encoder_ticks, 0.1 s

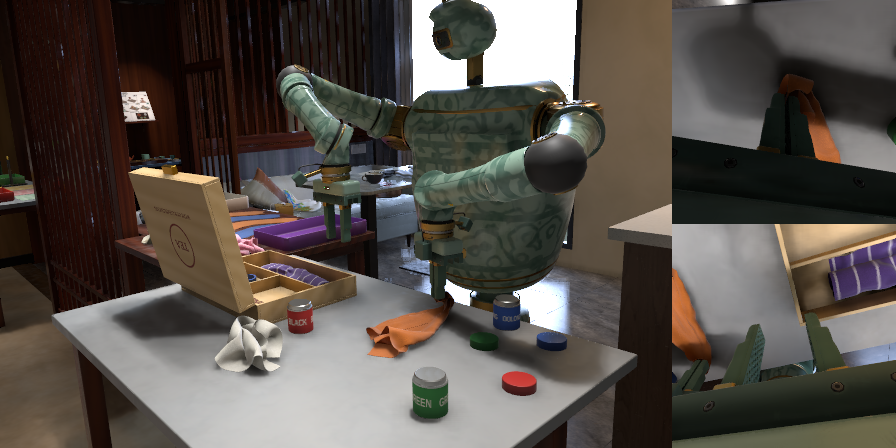R joints 127 25 -123 115 -94 74 -122, 425 -104 159, 0 0 -100, -1 -100 0, 41. L joints 94 29 -110 130 -135 91 62, 322 91 47, 0 0 -100, 26 96 0, 2. Torso joints 290. Base. Camera 1170 835 437, -61 -77 -21, -78 63 -5
3498,2334,651,3353,983,2890,662,41,3119,2373,801,3526,509,3084,2754,2,290,0,0,2048

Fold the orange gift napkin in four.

3489,2294,654,3301,1017,2889,687,45,3121,2373,802,3527,511,3086,2754,4,288,0,0,2048
